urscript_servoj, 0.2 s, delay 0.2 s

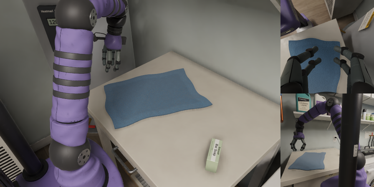R joints -23 21 18 92 8 77 -34, 381 310 1057, -28 10 -96, 32 95 0, 41, tips 18 -31 146, 18 26 146, -18 26 146, -18 -25 146. Torso joints 506. Camera 18 -472 1582, 42 65 -63, 80 -60 -9
servoj([-0.3962, 0.3702, 0.3121, 1.6082, 0.1471, 1.3360, -0.5958])
rq_move(173)
set_thumb([0.018, -0.031, 0.146])
set_index([0.018, 0.026, 0.146])
set_middle([-0.018, 0.026, 0.146])
set_ring([-0.018, -0.025, 0.146])
set_torso([0.506])

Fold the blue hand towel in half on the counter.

servoj([-0.4851, 0.5069, 0.3267, 1.6142, 0.1714, 1.1848, -0.4760])
rq_move(169)
set_thumb([0.018, -0.029, 0.147])
set_index([0.018, 0.029, 0.147])
set_middle([-0.018, 0.029, 0.147])
set_ring([-0.018, -0.029, 0.147])
